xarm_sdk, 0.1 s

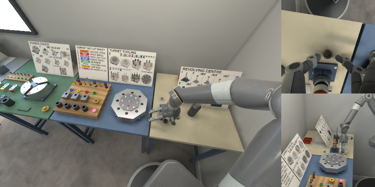R 365 330 897, -2 3 -100, -65 76 4, 46, tips 0 -36 176, 30 124 157, 0 34 178, -30 124 157. Base. Head 46 52. Camera -8 211 1637, 43 44 -79, 72 -70 0
arm.set_servo_cartesian([365.1, 330.3, 897.1, 177.8, 0.1, -139.2])
arm.set_gripper_position(257)
arm.move_thumb(0.0, -35.7, 175.7)
arm.move_index(30.3, 124.4, 157.0)
arm.move_middle(0.0, 33.6, 178.0)
arm.move_ring(-30.3, 124.0, 157.1)
base.move(0.0, 0.0, 0.0)
head.move(45.9, 52.0)

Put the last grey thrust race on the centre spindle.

arm.set_servo_cartesian([364.4, 330.5, 895.0, 177.8, 0.1, -139.2])
arm.move_thumb(0.0, -35.6, 175.6)
arm.move_index(30.3, 124.7, 156.7)
arm.move_middle(0.0, 33.8, 177.9)
arm.move_ring(-30.3, 124.4, 157.7)
